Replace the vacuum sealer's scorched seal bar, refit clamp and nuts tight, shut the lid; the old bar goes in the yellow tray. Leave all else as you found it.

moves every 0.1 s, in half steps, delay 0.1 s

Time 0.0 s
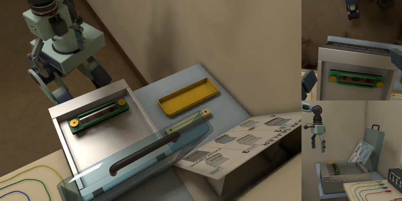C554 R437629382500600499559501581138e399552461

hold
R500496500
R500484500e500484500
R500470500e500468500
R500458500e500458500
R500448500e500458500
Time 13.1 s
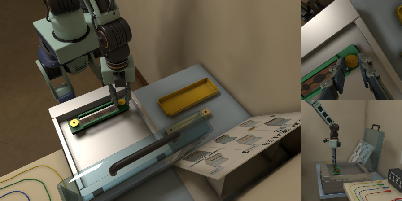C554 R481661369500600499595501531026e442529418

R498498498500382498500
R498498498500380498500
R496498498502380498500
R496498498502382500500
R496498498500380500500
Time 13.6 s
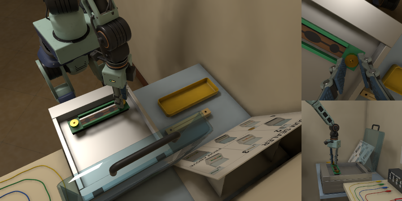C554 R481661369500600500514500599026e438529416

R496498496500380500500
R496498496500382500500e477504482
R496498496500382500500
R496498496500382498500
R496498494498380498500
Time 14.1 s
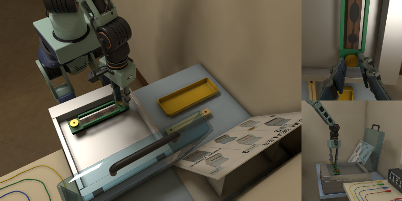C554 R481661370500600500417500556026e433530412

R496498494498382500500
R498498494498380498500
R498498494498382498500
R498498494498388498500
R498498494498432498500
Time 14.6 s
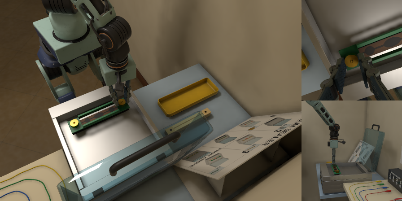C554 R481661370499600500413500450026e427532407

R498498494500476498500
hold
hold
R500500500500500500500
hold
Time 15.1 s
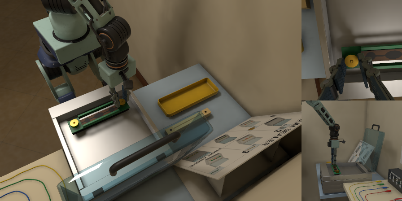C554 R481661370500600500426500433026e425533405

hold
hold
R498500496498552500510
R498498496498602500500
R498498496500620500500
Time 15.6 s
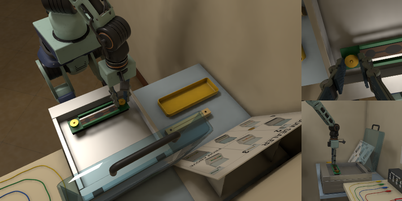C554 R481661369500600500412500453031e426533406

R500500500500622500500
R502500500500620502500
R502500500500618502500
R500500500500620500500
R500500500500618500500
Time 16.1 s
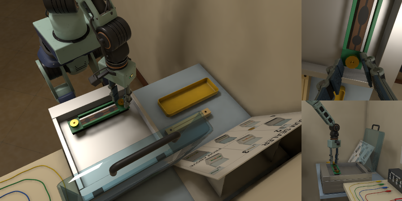C554 R481661369500600500420500560037e433530411

R500500500500620500500
R500500500500620502500
R500500502500618502500
R500500500500618500500
R500500500500618500500
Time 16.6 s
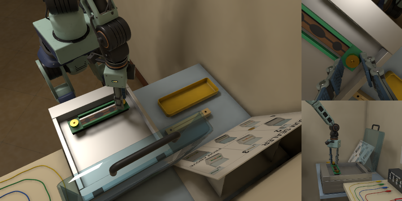C554 R481660369500600500519500598037e438529416

R500500500500618500500
R500500500500620502500
R500500500502620502500
R500500500500618500500
R500500500500620500500
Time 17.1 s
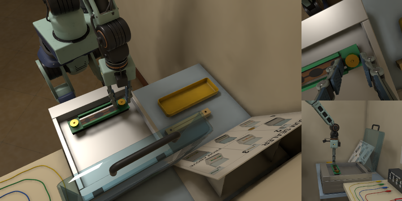C554 R481660369500600500597500526037e442529418

R500500500500618500500
R500500500500618502500
R500500500500620502500
R500500500500620500496
R500500500500618500500
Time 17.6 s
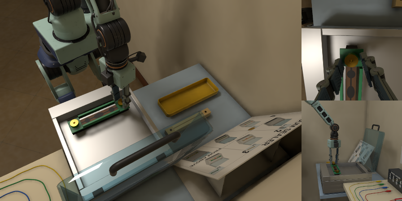C554 R481660369500600500565500424037e446529421

R500500500500602500464
R500500500500518500500e496500498
R500500498500430500500
R502500498500388500500
R500500498498380500500
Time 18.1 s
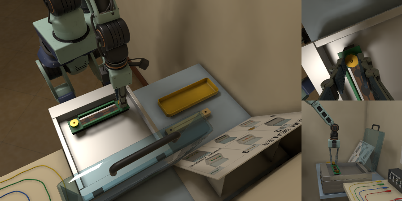C554 R481660369500600500551500414025e446529422

R500500500500380498500
R500500500500380498500
R500500500500380498500
R500500500500380498500
R498500500500382498500
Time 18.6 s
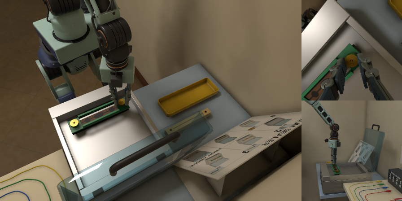C554 R481660369499600500600501509025e443529419

R498500500500382498500
R498500500500382498500
R496500500502380498500
R496500498502382500500
R496500498500382500500
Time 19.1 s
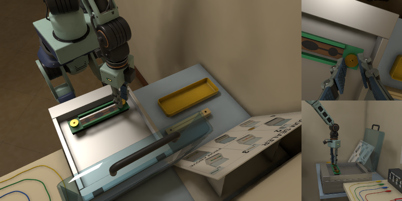C554 R481660369500600500535500594025e439529417

R496500498500380500500
R496500498500380500500e477504482
R496500496500380500500
R496498496500380500500
R496498496500382500500
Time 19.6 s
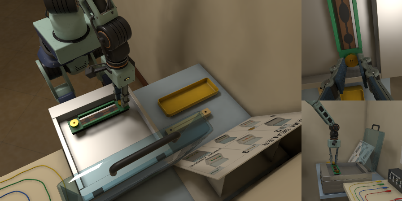C554 R481660370500600500431500572025e434530413

R496498496500382498500
R496498494500382498500
R496498494498382498500
R498498494498380498500
R498498494498388498500
